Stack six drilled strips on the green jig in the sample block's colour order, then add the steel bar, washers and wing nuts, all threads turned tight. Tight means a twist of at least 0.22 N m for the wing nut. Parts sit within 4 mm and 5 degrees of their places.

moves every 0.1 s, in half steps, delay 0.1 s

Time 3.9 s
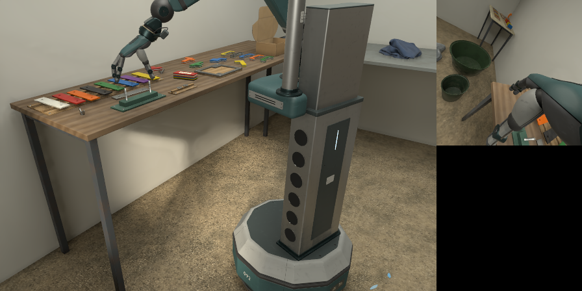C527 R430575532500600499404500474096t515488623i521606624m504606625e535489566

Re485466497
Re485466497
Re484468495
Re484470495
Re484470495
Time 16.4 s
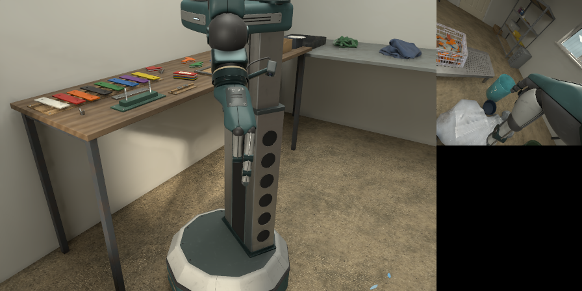C527 R511575384500600500506500400060t515494625i515594626m506544574e502451463

R401504509497510505500t500511500i500496500
R375506512496514508500t500504500
R364506514496514508500t500507501i500491500m500500499
R359506515496516508500t500503500i500498500m500499500
R360508519495516509500t500510500i500491500m500500499
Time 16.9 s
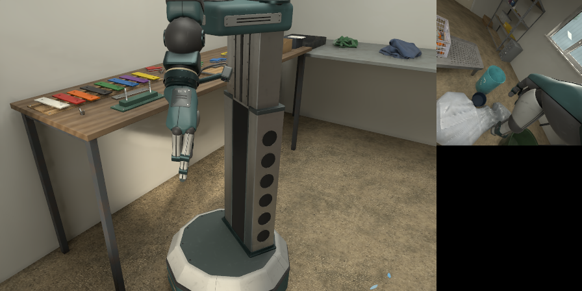C527 R481577387494600497494496400043t515506625i515584626m506544574e488450464

R360508525496516511500t500496499i500503500
R361508532498516510500t500498499m500500501
R364508540498516510500t500497499m500500501
R366508548499514511500
R368506554499514511500t500501500
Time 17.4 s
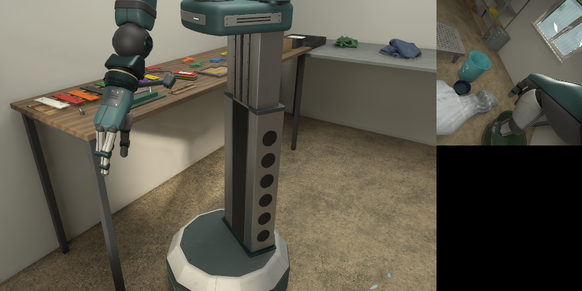C527 R449579394486599496482493402044t515506624i515586626m506543574e474452466

R369506559499516511500
R372506565499516511500
R376508569500516510500
R381508575500516510500
R383508581502516512500
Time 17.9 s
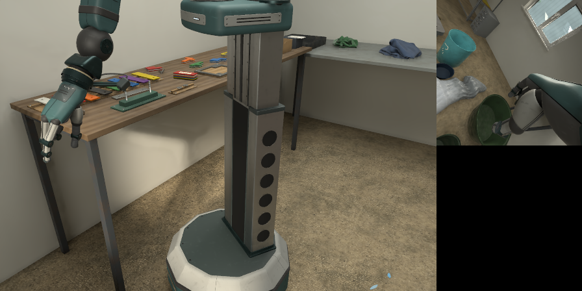C527 R413581412476597498468490406044t515506624i515587626m506544574e454453475

R388508587502516512500
R393508594503516510500
R398508600503516510500
R402506602503516510500
R406506606503516510500
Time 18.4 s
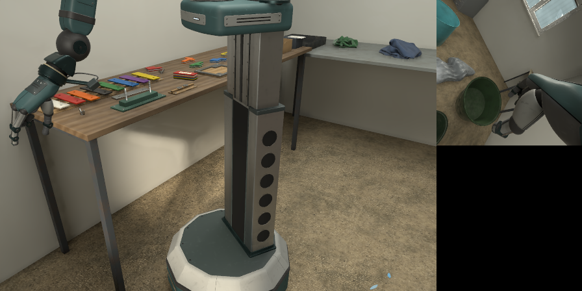C527 R389583433468595504456489411044t515506624i515587626m506544574e443455483

R411508609505516512500
R417508616506516511500
R422508619506518511500
R429508621506518511500
R435508626506518511500
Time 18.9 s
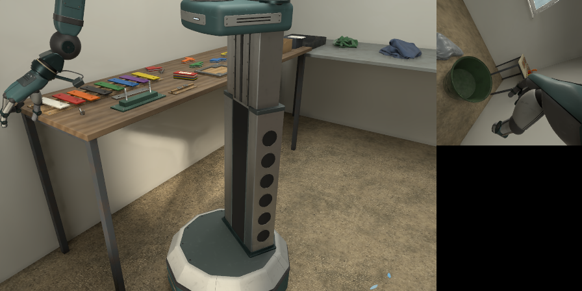C527 R367585462460591513444488418044t515506624i515587626m506544574e431457497

R442508628508518509500
R448508631509518508500
R453508632509518508500
R459508635509518508500
R466508637509518508500
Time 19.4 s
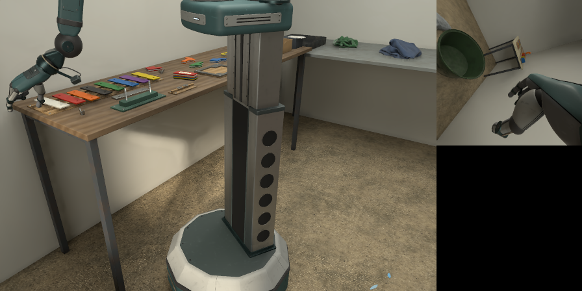C527 R352587499457586527432489428044t515506624i515587626m506544574e420460517

R474508638509518508500
R480508639511518507500
R487508641511518507500
R494508640511518507500
R501508642512518505500
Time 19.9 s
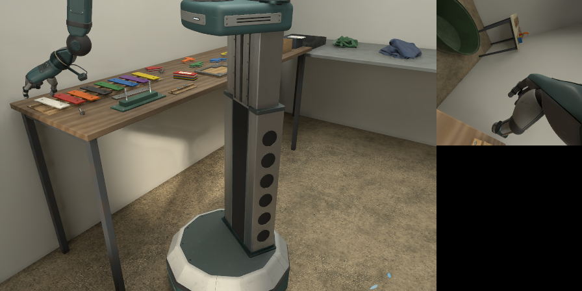C527 R347589535457580542422490439044t515506624i515587626m506544574e416463535

R505508641512518505500
R512508640511518504500
R518510638511518504500
R527508636513518503500
R535508637513518503500
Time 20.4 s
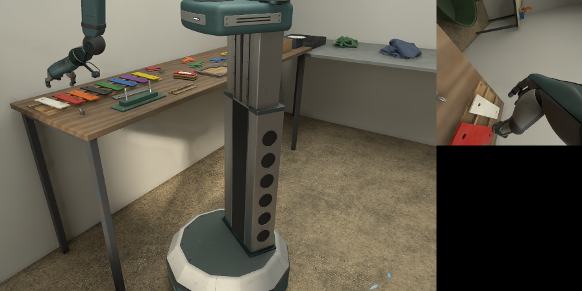C527 R350591568462574555414492450044t515506624i515587626m506544574e416466550

R541510635513520503500
R543512633513520503500
R540518633514518501500
R535528624516516500500
R523536603516510500500
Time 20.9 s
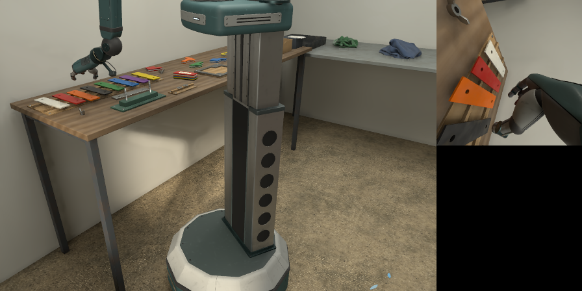C527 R361595605472566570406496466044t515506624i515587626m506544574e421473573

R513538575514506499500
R505524540
hold
hold
hold
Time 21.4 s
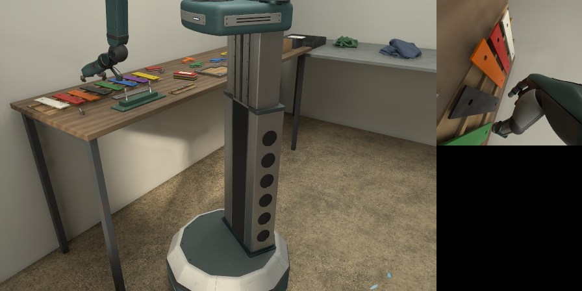C527 R363600616474561575405499468044t515506624i515587626m506544574e422479578

R497510505503500500500
R495520509506498501500
R495520509
R497512505
hold
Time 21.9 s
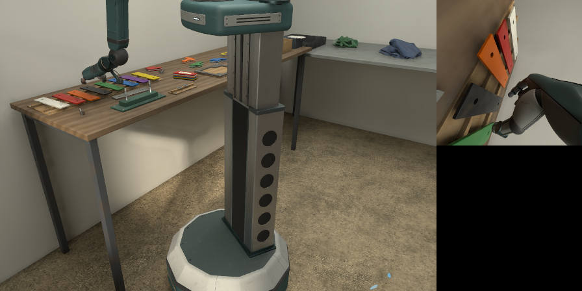C527 R362603617474559576405500467044t515506624i515587626m506544574e422484579

hold
R500500500
hold
R500502500t500501500
R500508500
R501518502
R501532502
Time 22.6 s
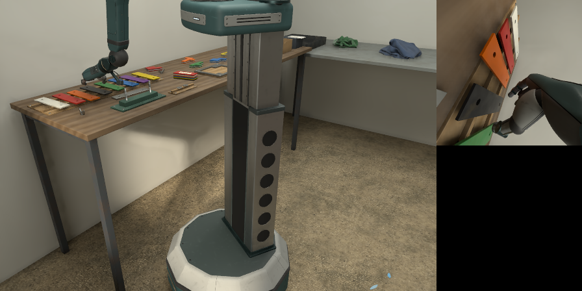C527 R362605617474559576405500467043t515507624i515587626m506544574e422486579

R501540502500500500500
R502534499
R502522499
hold
hold
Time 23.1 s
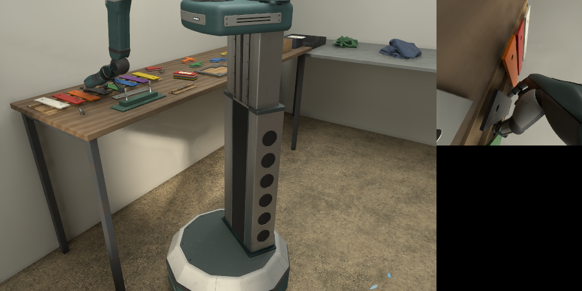C527 R362613618474559576405500468043t515507624i515587626m506544574e422492579

R500500500
Rt500512500i500490500
hold
Rt500511500i500490500
Rt500499500i500501500
Rt500501499i500497499m500500497
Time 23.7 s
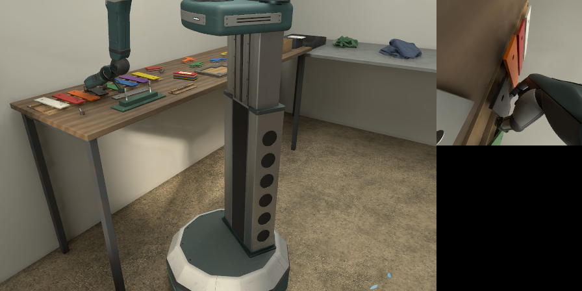C527 R362613618474559576405500468030t515516625i515579626m506544574e422493579

Rt501507499i501492499
Rt501514498i501486498m500500497
Rt500514498i501487498m500500497
Rt500514498i501487498m500500497
Rm500500497
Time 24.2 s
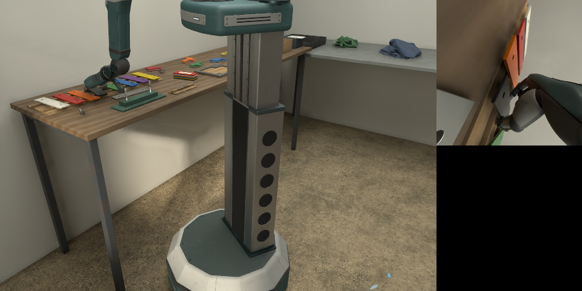C527 R362613618474559576405500468027t516518624i515576625m506544570e422493579

Ri501487498m500500497
R500486500m500500497
R500464500
R518438493497502500500m500500497
R546416480492504499500
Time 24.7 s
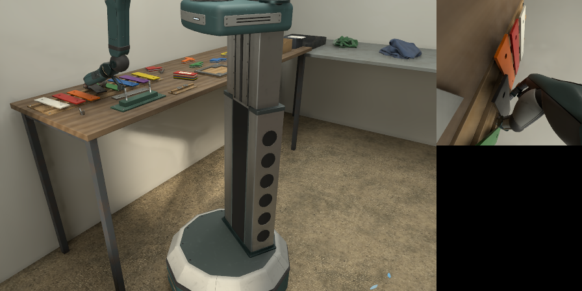C527 R363606617474560576405500468027t515518624i515576625m506544566e422486579

R578420469485508497500
R602444460481512495500m500501498
R618466454476516496500
R622478453476518496500
R625482454476518496500
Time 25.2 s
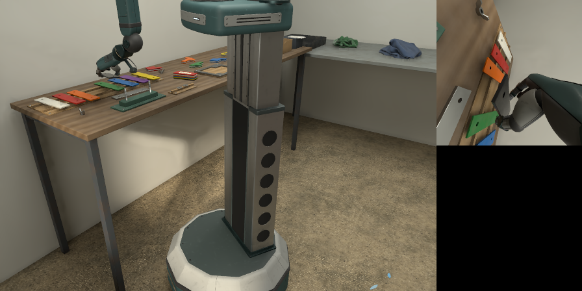C527 R389592606484573567402497479027t515518624i515576625m506545563e427464579

R627484452478520495500
R625484454478522495500
R621484455478522495500
R607486460479522497500
R587492470482520497500
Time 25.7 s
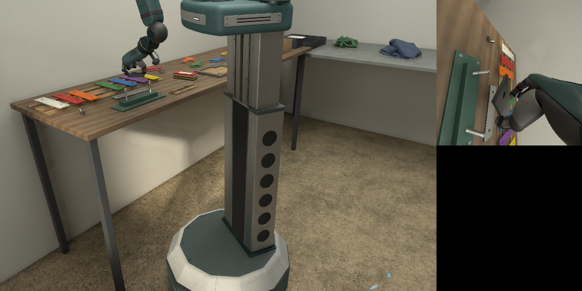C527 R421589593497585553400498498027t515518624i515576625m506545563e431457582

R554498481477524498500
R522506495470532501500
R498512504464540507500
R482512507459546510500
R475508508457552514500
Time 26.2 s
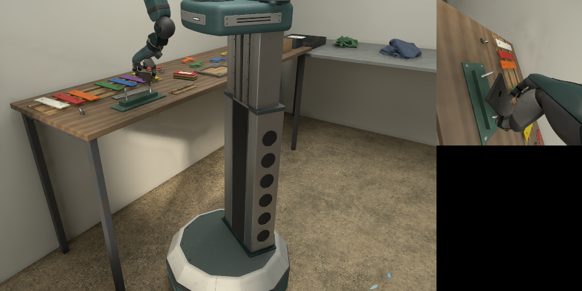C527 R426591590506596526404498529027t515518624i515576625m506545563e435454584

R475508510460554518500
R476510512463556521500
R477510513465556524500
R480510517469556528500
R484512518471556531500
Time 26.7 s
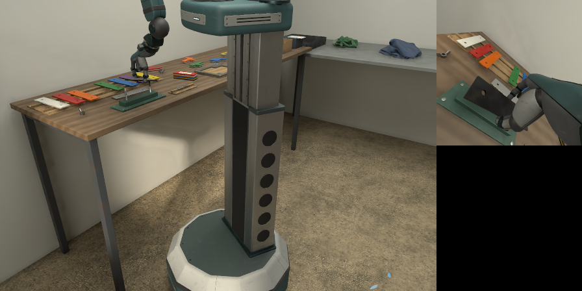C527 R419593592490599493431498572027t515519624i515576625m506545563e436455586

R488512520474554534500
R491514520478550536500
R494512518483542532500
R496510514488530523500
R498504507493516514500
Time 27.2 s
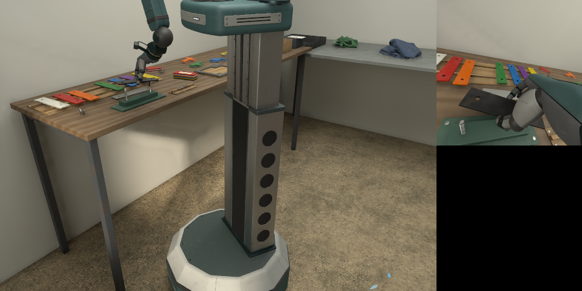C527 R416596596459590485466500594026t515519624i515575625m506545563e435464591

R500502503
R502498499502498499500
R501496494505488491500
R501492489510476481500
R502488483514464473500
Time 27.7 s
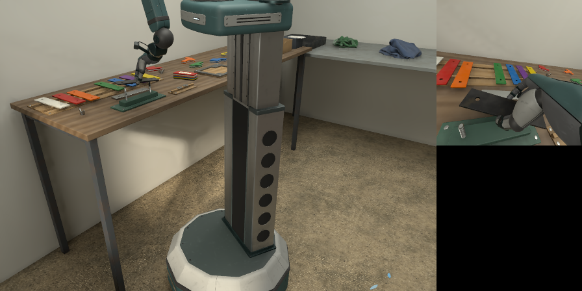C527 R416596596461591485463499593026t515519624i515575625m506545563e435464591

R504490476514462470500
R503494472512464477500
R500496474509474485500
R499498480505482491500
R500500487503488495500
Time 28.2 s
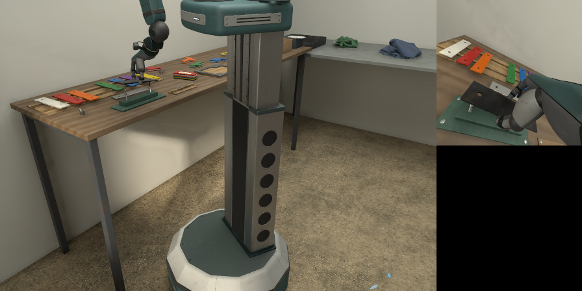C527 R417594590485598488437500577026t515519624i515575625m506545563e434456585

R501500492
R499500496500498500500
R499500498500498500500
hold
hold
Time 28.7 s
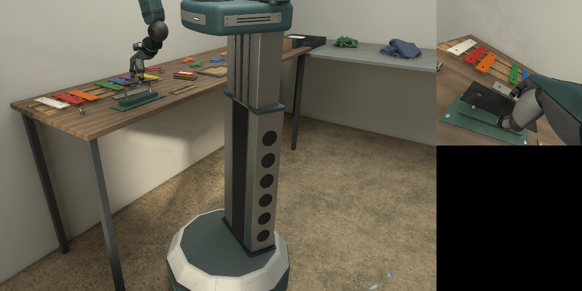C527 R417594589486598489434500575026t515519624i515575625m506545563e433456584

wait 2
R501498502500502500500
R501498502500502503500
R501502502
R500506500
R498510501
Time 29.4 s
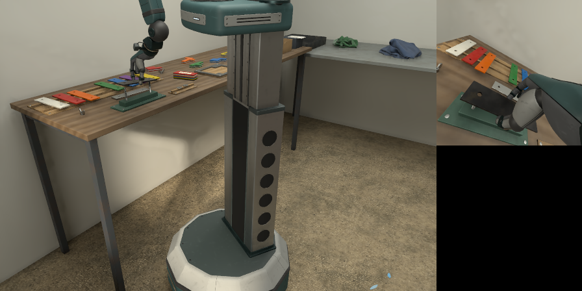C527 R418594589485598489435499576026t515519624i515575625m506545563e433457585

R500512500
R500514500
R500516500
R500516500
R501514502
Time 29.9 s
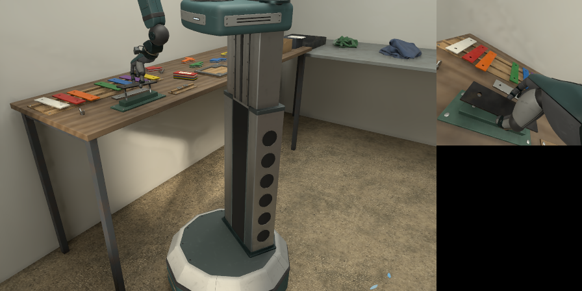C527 R417598589485598489435499576026t515519624i515575625m506545563e432461586

hold
R500502500
hold
R500500500500500500500
hold
R500504500
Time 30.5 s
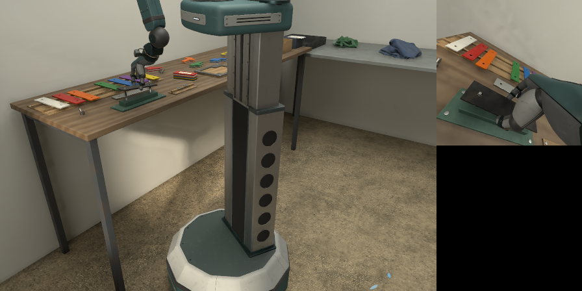C527 R417600589485598489435499576026t515519624i515575625m506545563e432463586

R500512500
R500522500
R500530500
R500532500
R500530500t500509499i501491499
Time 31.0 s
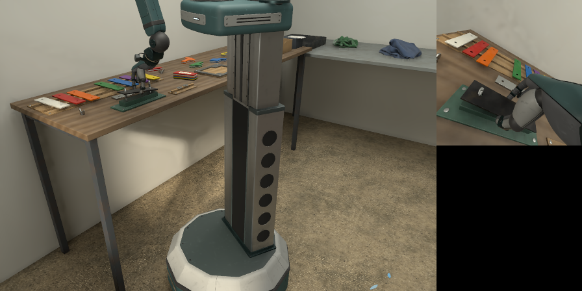C527 R417605589485598489435499576026t515519624i515575625m506545563e431467587

R502522499t500503500i500497500
R500514500t500499500i500501500
Rt500497500i500503500
hold
hold
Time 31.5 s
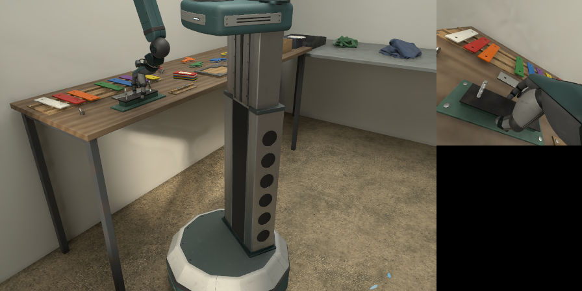C527 R417609589485598489435499576031t515516624i515579625m506545563e430473588

Rm500499502
R500500500t500499500m500499506
Rm500498507
Rm500499507
Rm500500506
R500496500t500494500i500506500
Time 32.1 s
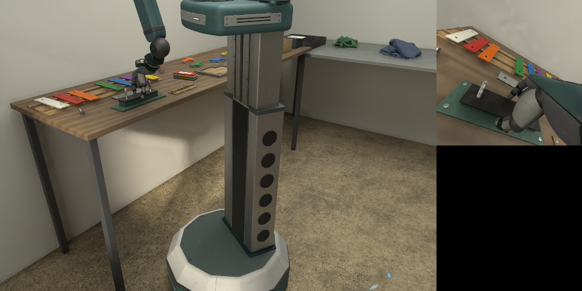C527 R417609589485598489435499576030t515515624i515579625m506543571e430473588

R501476504498504501500t500493500
R499454514498508504500
R495436548496520508500m500500501
R493432586495532512500
R491448614494540515500
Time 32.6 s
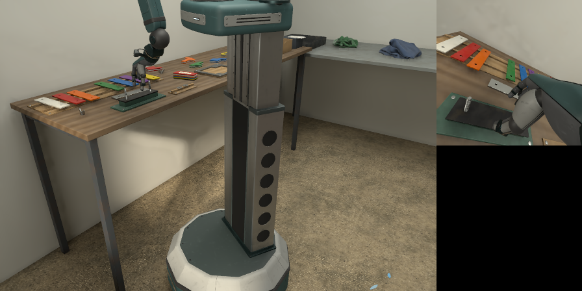C527 R416597598478597489446498584040t515509624i515584625m506543574e436460590

R489470631494542518500
R488488637494542518500
R490496638496538517500
R490500638496536517500
R490500638497534518500
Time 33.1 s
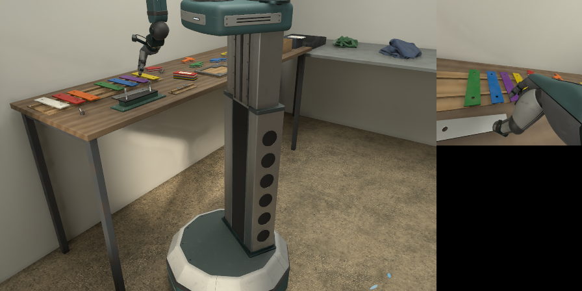C527 R412593633460592495480497598040t515508624i515585625m506543574e448459601

R490502638498532520500
R491506637500530518500
R493516636500528518500
R492524629498528520500
R494536603498522517500
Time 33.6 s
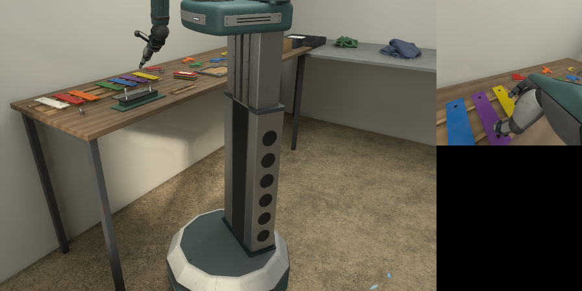C527 R407595669445583505508499600041t515508624i515585625m506543574e454471610

R497544575500516513500
R500544541501510507500
R501534517501504504500
R504524505500502503500
R501514502
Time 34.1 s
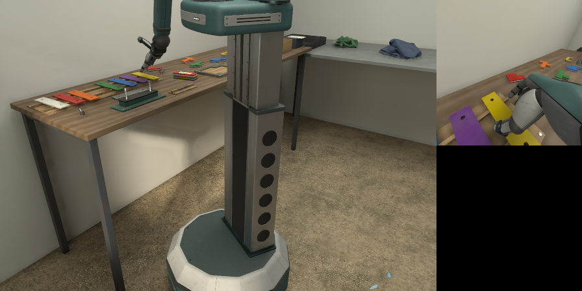C527 R406604679440580509516500599041t515508624i515585625m506543574e455484613

hold
hold
R502500499
hold
hold
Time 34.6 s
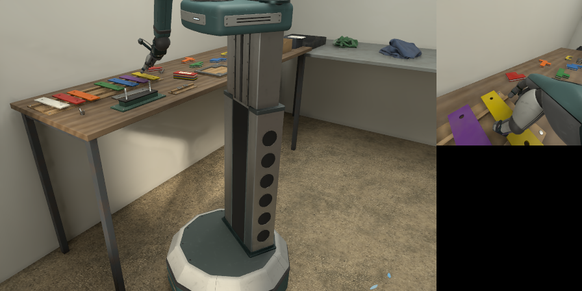C527 R407605679440579510516500599041t515508624i515585625m506543574e455486613

hold
R500506497
R500516497
R499526496
R501532494
R500526497
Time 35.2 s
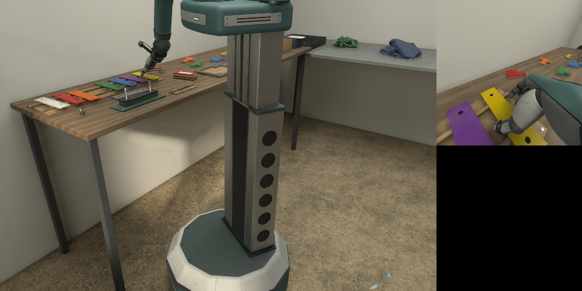C527 R407609679440579509516500599041t515508624i515585625m506543574e455488613

R502518499
R500508500
hold
hold
Rt500507500i500494500
Rt500513500i500488500
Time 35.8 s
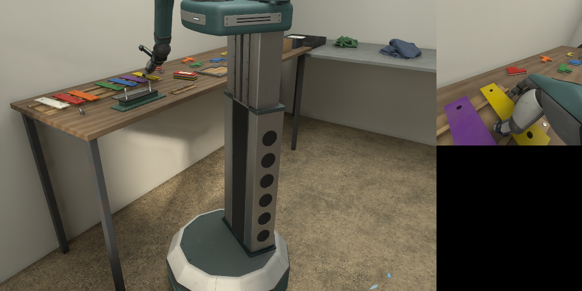C527 R407612679440579509516500599039t515509624i515584625m506543574e455492613

Ri500488500
Rt500499500i500499500
Rt501502499i501497499m500500499
Rt501507499i501492499m500500497
Rt501512499i501489499
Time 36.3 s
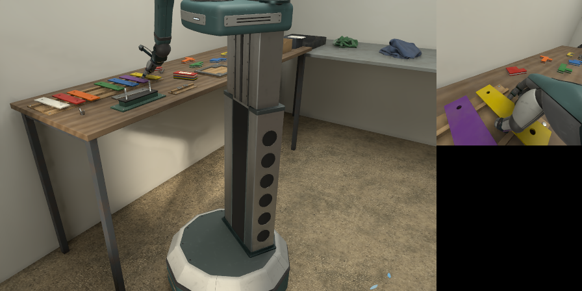C527 R407612678440579509516500599030t515516624i515577625m506543573e455492613

Ri501490499m500500497
Rt501514498i501487498m500500497
Rt501514498i502486498m500500497
Rm500500497
R500496500i501486497m500500497
